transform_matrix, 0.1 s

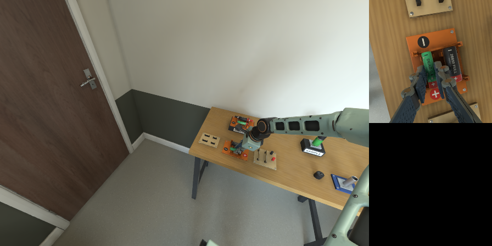R 579 194 42, 19 28 -94, 96 17 24, 18. Base. Camera -9 179 699, 63 39 -67, 53 -85 0
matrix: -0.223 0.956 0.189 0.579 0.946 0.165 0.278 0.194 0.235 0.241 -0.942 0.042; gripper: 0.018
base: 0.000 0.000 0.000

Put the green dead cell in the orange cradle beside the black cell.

matrix: -0.221 0.958 0.184 0.580 0.938 0.158 0.309 0.195 0.267 0.241 -0.933 0.041; gripper: 0.012
